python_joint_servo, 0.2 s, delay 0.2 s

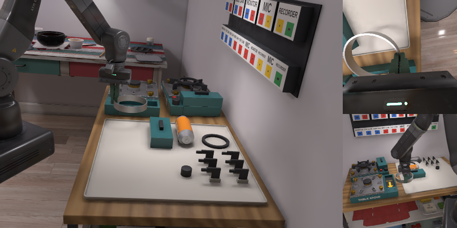R joints 16 35 105 0 41 139, 425 -171 92, -1 0 -100, -44 90 0, 2. Torso joints 439. Base. Camera -517 -817 532, 85 37 -39, 43 -90 10
arm.servo_j([0.272, 0.603, 1.833, -0.006, 0.711, 2.423])
arm.gripper.move(0.002)
torso.move(0.439)
base.move(0.000, 0.000, 0.000)

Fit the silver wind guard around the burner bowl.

arm.servo_j([0.105, 0.668, 1.572, 0.001, 0.905, 2.584])
arm.gripper.move(0.000)
